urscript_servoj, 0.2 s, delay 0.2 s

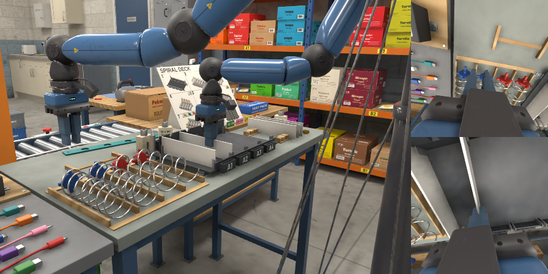R joints -43 19 72 0 -91 43, 425 109 912, 0 0 -100, 0 -100 0, 3. L joints 27 39 49 0 -89 -27, 590 482 971, 0 0 -100, 1 -100 0, 17. Torso joints 830. Base. Camera -222 920 1219, 61 -74 -27, -77 -64 1
servoj([-0.7549, 0.3400, 1.2558, 0.0008, -1.5966, 0.7523]) # right
rq_move(248) # right
servoj([0.4800, 0.6888, 0.8615, -0.0016, -1.5514, -0.4714]) # left
rq_move(209) # left
set_torso([0.830])
set_base([0.000, 0.000, 0.0000])

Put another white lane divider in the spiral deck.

servoj([-0.7551, 0.3386, 1.2548, 0.0008, -1.5934, 0.7537]) # right
rq_move(196) # right
servoj([0.4800, 0.6873, 0.8652, -0.0016, -1.5534, -0.4715]) # left
set_base([0.000, 0.000, -0.0001])
